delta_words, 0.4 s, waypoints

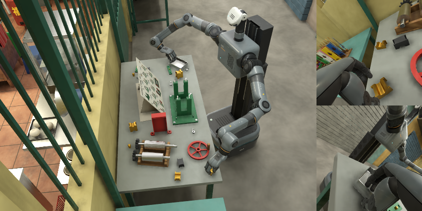R -12 1521 1969, 27 95 -19, 82 -33 -47, 26, tips 17 25 123, 25 68 125, 6 68 125, -14 68 121. L 192 1487 862, -1 100 0, 79 1 61, 48, tips 17 -14 123, 27 -79 124, 6 -79 124, -13 -40 67. Base. Camera 1547, -7 73 68, 100 9 0

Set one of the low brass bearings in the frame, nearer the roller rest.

R left 9 up 49 near 9 tipaway 1 ccw 6 tipleft 4 open 1t500500500i500500500m500500500r500500500 L right 0 open 1t500500500i500500500m500500500r500500499 B500500500
